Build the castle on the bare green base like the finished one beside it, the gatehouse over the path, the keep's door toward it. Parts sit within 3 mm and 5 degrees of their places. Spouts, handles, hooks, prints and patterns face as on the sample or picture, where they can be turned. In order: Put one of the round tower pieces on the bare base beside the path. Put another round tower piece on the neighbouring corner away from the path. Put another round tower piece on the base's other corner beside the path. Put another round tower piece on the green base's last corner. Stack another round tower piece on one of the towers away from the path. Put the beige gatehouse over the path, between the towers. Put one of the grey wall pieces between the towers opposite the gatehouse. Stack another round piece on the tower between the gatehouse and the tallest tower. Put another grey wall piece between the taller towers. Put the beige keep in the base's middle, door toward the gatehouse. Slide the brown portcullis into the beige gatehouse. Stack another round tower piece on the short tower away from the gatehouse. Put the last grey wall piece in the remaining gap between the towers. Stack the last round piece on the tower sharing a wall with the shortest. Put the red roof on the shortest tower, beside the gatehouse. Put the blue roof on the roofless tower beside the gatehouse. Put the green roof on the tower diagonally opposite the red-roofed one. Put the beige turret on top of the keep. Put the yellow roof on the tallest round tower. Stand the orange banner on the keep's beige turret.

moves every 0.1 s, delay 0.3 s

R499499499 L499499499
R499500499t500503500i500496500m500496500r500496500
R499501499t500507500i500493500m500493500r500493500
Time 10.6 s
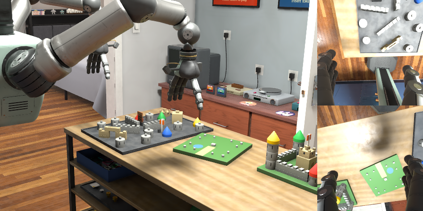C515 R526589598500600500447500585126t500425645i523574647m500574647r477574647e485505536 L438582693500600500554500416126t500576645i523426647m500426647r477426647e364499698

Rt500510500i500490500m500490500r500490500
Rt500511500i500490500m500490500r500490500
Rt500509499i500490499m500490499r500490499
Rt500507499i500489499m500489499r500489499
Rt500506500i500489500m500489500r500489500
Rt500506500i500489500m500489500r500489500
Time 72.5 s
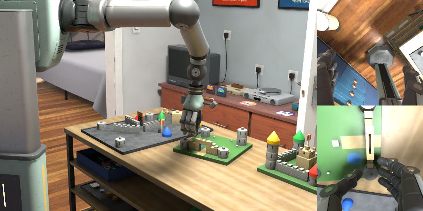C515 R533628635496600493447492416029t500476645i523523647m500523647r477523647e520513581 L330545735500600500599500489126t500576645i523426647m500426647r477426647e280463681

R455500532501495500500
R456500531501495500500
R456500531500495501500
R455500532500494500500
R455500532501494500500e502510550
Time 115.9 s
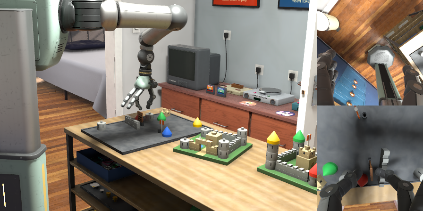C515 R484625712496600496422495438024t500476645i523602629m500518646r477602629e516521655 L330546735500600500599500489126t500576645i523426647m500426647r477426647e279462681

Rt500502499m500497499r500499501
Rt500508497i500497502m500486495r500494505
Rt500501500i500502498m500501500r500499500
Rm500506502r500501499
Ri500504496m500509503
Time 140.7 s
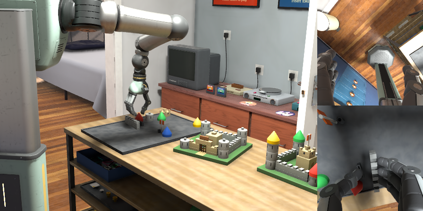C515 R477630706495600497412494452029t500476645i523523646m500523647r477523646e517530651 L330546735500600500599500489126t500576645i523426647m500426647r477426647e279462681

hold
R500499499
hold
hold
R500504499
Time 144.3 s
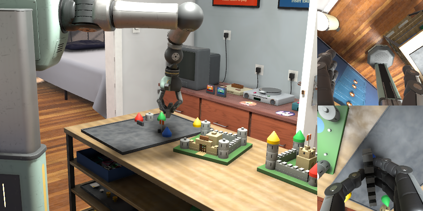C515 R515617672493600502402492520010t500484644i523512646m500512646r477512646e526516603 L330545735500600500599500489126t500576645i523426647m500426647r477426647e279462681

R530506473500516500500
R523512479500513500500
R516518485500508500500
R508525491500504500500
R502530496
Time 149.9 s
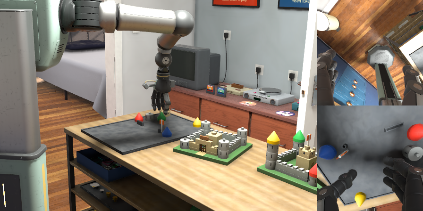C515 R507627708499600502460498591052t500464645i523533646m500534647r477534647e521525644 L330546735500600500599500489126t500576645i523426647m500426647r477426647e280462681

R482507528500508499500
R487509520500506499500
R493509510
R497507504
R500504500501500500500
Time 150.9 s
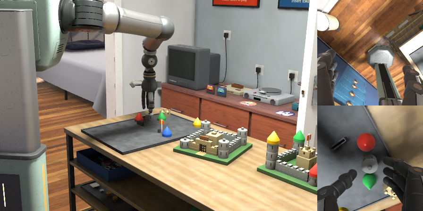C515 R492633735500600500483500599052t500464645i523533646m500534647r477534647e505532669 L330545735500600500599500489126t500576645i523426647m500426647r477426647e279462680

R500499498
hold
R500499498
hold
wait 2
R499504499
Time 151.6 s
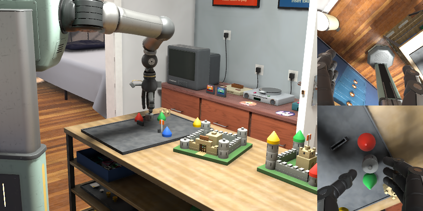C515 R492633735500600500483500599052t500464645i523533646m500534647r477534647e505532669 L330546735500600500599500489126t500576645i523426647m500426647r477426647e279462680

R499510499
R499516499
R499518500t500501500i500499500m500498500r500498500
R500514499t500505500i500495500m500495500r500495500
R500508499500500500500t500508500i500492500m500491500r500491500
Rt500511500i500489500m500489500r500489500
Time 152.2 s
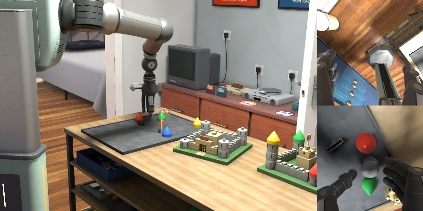C515 R492639735500600500483500599052t500464645i523533646m500534647r477534647e504534670 L330546735500600500599500489126t500576645i523426647m500426647r477426647e279462680

Rt500511500i500488500m500488500r500488500
R499499499i500489500r500488500
Rt500498500i500489500m500500499r500489500e496498505
Rt500509497i500499499m500493497r500498498
Rt500519493i500497497m500487496r500497497
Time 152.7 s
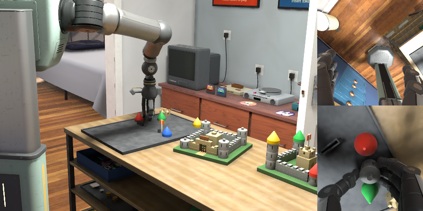C515 R492642735500600499483501599036t500472645i523523646m500526647r477523647e502537670 L330546735500600500599500489126t500576645i523426647m500426647r477426647e279462680

Rt500527489i500494496m500484495r500494496
Rt500524490i500494497m500483495
R500498499t500523491i500493498m500478494r500492497
R500494499t500521492m500477493
R500487498m500476493
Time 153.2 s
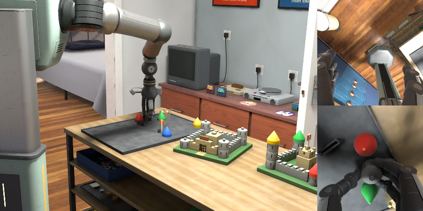C515 R492642735500600499483501599034t500477644i523515644m500528647r477515645e502536671 L330546735500600500599500489126t500576645i523426647m500426647r477426647e279462681

R502479495500498500500
R508474491500496500500
R517474482500491501500
R526476473500486501500
R532481467501483500500
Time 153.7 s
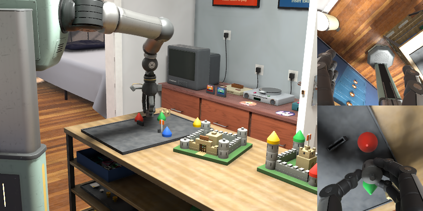C515 R492637735500600500482500598033t500477643i523515645m500528647r477514644e504533669 L330546735500600500599500489126t500576645i523426647m500426647r477426647e279462680

R534485465501482500500
R535488464500482500500
R535490465500482501500
R534490464500481501500
R535490463500481500500
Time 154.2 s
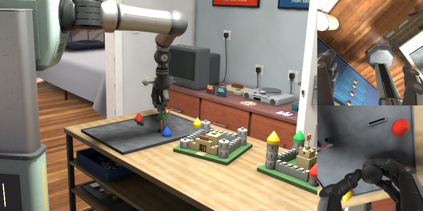C515 R508625718499600501454499589033t500477643i523515645m500528647r477514644e517526652 L330545734500600500599500489126t500576645i523426647m500426647r477426647e279462680

R534490465500482500500
R534489465500482500500
R535489464500481500500
R534490465501481501500
R535490465500482501500
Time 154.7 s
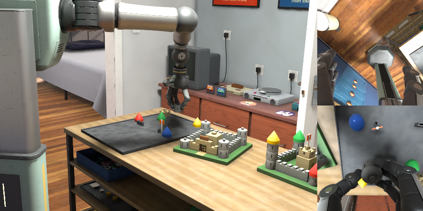C515 R527621699498600501426498568033t500477643i523515645m500528647r477514644e524522632 L330545735500600500599500489126t500576645i523426647m500426647r477426647e279462681

R533491466500482500500
R529494469500483500500r500494498
R526498472500486500500
R520504479500489500500
R514509485500492500500
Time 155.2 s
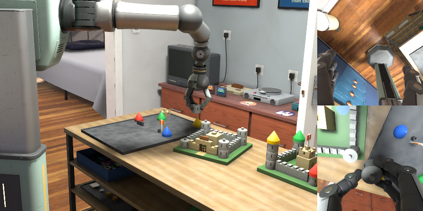C515 R546616680496600501408496539033t500477643i523515645m500528647r477514644e526519615 L330545735500600500599500489126t500576645i523426647m500426647r477426647e279462681

R506509492
R501507497
R499503499
hold
R499499499
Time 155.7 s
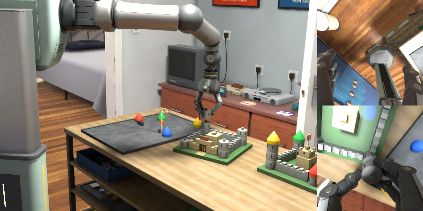C515 R554620672495600501403495525033t500477643i523515645m500528647r477514645e526519611 L330546735500600500599500489126t500576645i523426647m500426647r477426647e279462681

hold
hold
hold
R498498500
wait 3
R499501499501498501500
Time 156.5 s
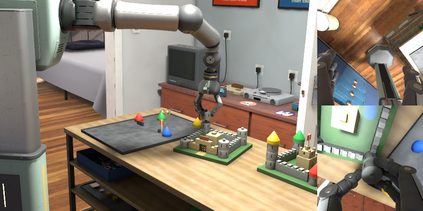C515 R554621672495600500403495525033t500477643i523515645m500528647r477514645e526519611 L330546735500600500599500489126t500576645i523426647m500426647r477426647e279462681

R500503499501497502500
R499504499
R499504499t500520493i500492497m500475492
R499505499
R499506499
R499506499
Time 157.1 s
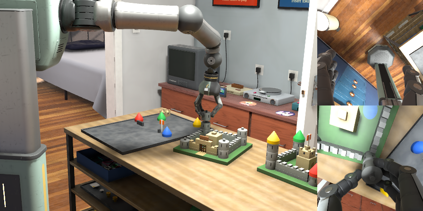C515 R554622672494600501403493522033t500477643i523515645m500528647r477514645e526520612 L330545735500600500599500489126t500576645i523426647m500426647r477426647e279462681

R499506499
hold
R499503499
Ri500493497m500476492r500495499
hold
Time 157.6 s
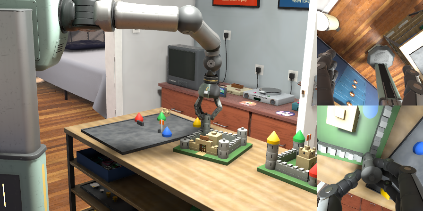C515 R554625672494600501403493522033t500477644i523514644m500528647r477514644e526520613 L330546734500600500599500489126t500576645i523426647m500426647r477426647e279462681

Rt500516495i500495498m500482495r500496499
R499501499t500506499i500498500m500494499r500499500
R499500499t500499500i500501500m500501500r500501500
R499500499
R499499499t500499500i500501500r500501500
Rt500499500i500501500m500501500r500501500
R499497499t500497500i500503500m500502500r500504500
R499492499t500492500i500511501m500506499r500511500
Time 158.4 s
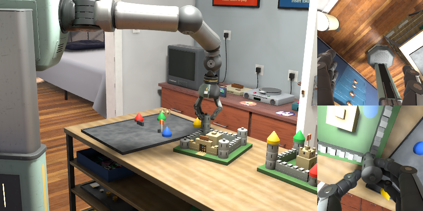C515 R554625672494600501403493522037t500475644i523516644m500530647r477515645e526520613 L330546735500600500599500489126t500576645i523426647m500426647r477426647e280462681

R498486499t500489500i500518501m500508499r500520500
R495480502500499500500t500492500i500517501m500505499r500517501
R490475506500498500500t500499501i500506501m500498500r500506501
R480479513500494499500t500498501i500503501m500499500r500503501
R471484521500490499500i500501501r500501501
R462493528500487499500t500498500
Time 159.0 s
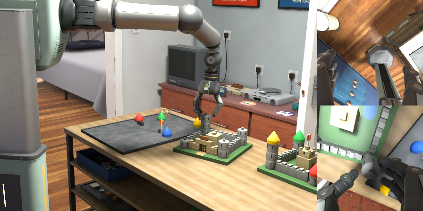C515 R553619672494600501403493522053t500466644i523531646m500537647r477531645e526519611 L330545735500600500599500489126t500576645i523426647m500426647r477426647e279462681

R457500532500486500500m500499500
R455505533500485500500m500499500r500501500e498500532 Le502500501
R456508532500485499500
R456508533500485499500
R456510530500485500500
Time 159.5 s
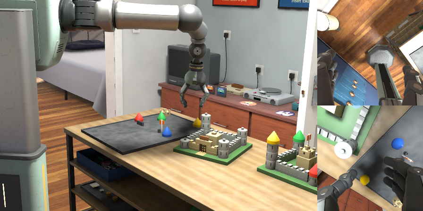C515 R537614685495600500400495503053t500465645i523534647m500535647r477534647e526519617 L330546735500600500599500489126t500576645i523426647m500426647r477426647e280462681

R456509532501485500500
R457509532501485499500
R455509532501485499500
R456509532501485499500
R456509532501485500500
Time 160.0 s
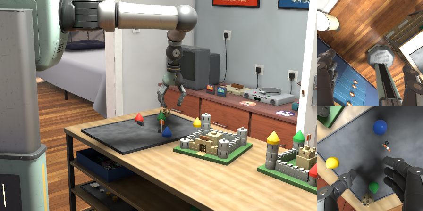C515 R515619703496600499403496475053t500464645i523534647m500534647r477535647e523520636 L330546735500600500599500489126t500576645i523426647m500426647r477426647e280462681

R457510531500486500500e475504544
R460510529500487499500
R465510525501488499500
R473513518501490500500
R481513513501493500500
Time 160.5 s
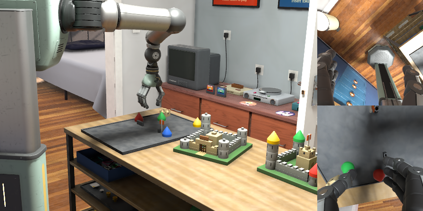C515 R492625722498600498414497449053t500464645i523534647m500534647r477535647e514524658 L330545735500600500599500489126t500576645i523426647m500426647r477426647e279462680

R489511507501496500500
R495508502
R499503500
hold
R500499499
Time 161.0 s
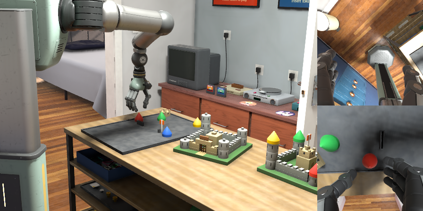C515 R479631732499600499424498436053t500464645i523534647m500534647r477535647e504527671 L330546735500600500599500489126t500576645i523426647m500426647r477426647e279462680

hold
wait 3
R501499498
hold
hold
hold
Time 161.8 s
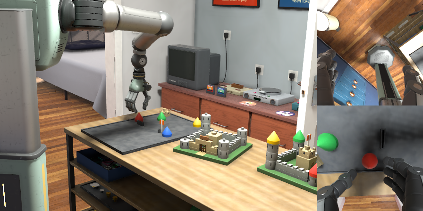C515 R478633732499600499424499435053t500464645i523534647m500534647r477535647e504528671 L330546735500600500599500489126t500576645i523426647m500426647r477426647e279462680

R499503499
R499509499
R499516499
R499521499
R500520499500500499500
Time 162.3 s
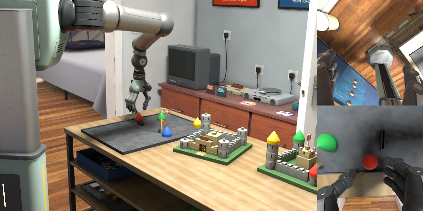C515 R479634732499600499424499435053t500464645i523534647m500534647r477535647e504528671 L330546735500600500599500489126t500576645i523426647m500426647r477426647e279462680

R499516499t500502500i500498500m500498500r500498500
R499511499500500500500t500505500i500494500m500495500r500495500
R500507498t500509500i500491500m500491500r500491500
Rt500511500i500489500m500489500r500489500
Rt500512500i500488500m500488500r500488500
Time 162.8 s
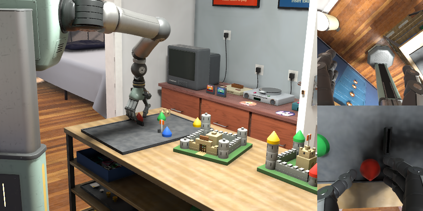C515 R479644732499600499424499435051t500465645i523533647m500534647r477534647e501533673 L330546735500600500599500489126t500576645i523426647m500426647r477426647e279462680

Rt500499500i500488500m500500499r500488500
Ri500492500m500500499r500488500
R499500499t500511497i500498499m500492498r500498499
Rt500522493i500496497m500487497r500496497
Rt500529489i500492496m500483496r500494496
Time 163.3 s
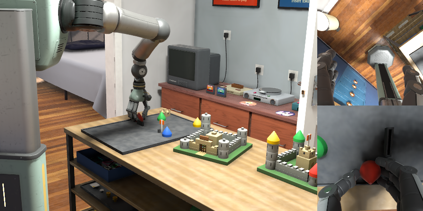C515 R479645732499600499424499435040t500471646i523518647m500528647r477519647e501534673 L330546735500600500599500489126t500576645i523426647m500426647r477426647e279462680

Rt500526490i500491496r500492496
Rt500525490i500490496m500480495r500490496
Rt500524491
R500498499r500491497
R500494499
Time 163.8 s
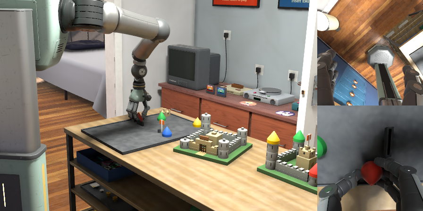C515 R479645732499600499424499435035t500475644i523517646m500528647r477516645e500534673 L330546735500600500599500489126t500576645i523426647m500426647r477426647e279462680

R500487498
R501478495
R504472490500501500500
R511471480500504500500
R518475468500506500500e524484475
R522481459500506500500
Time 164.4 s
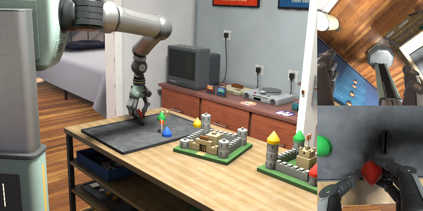C515 R479640731499600499424499435035t500475644i523517646m500528647r477516645e503532671 L330546735500600500599500489126t500576645i523426647m500426647r477426647e279462680

R525486454499507500500
R526492452499508500500
R526495453500508500500
R526497453500507500500
R526497451500508500500
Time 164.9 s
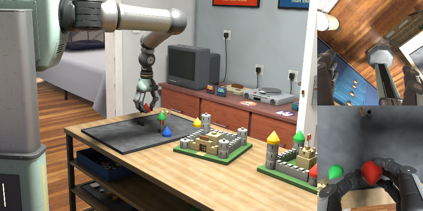C515 R490628711499600499417499445035t500475644i523517646m500528647r477516645e516524654 L330545735500600500599500489126t500576645i523426647m500426647r477426647e279462680

R525497451499508500500
R526497452499507500500
R526497453500507500500
R526497452500508500500
R525497452499508499500
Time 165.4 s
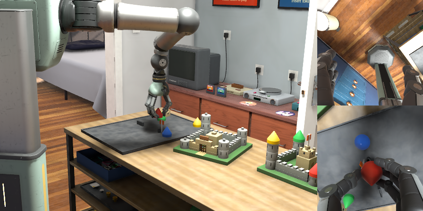C515 R504627685499600499410499457035t500475644i523517646m500528647r477516645e525522626 L330545735500600500599500489126t500576645i523426647m500426647r477426647e280462680

R525497452499507499500
R525498453500507500500
R525499453500508500500e490494455 Le501500502
R523501456500507500500m500479494r500492497e489495461
R520504462500506500500e491497470
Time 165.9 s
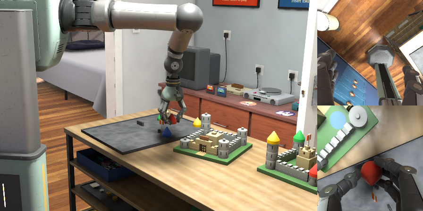C515 R518626659499600499404499471035t500475644i523517646m500528647r477516645e525518599 L330545735500600500599500489126t500576645i523426647m500426647r477426647e280462681

R515508471499505499500
R510511481500503499500
R505512489
R501509495500501500500
hold
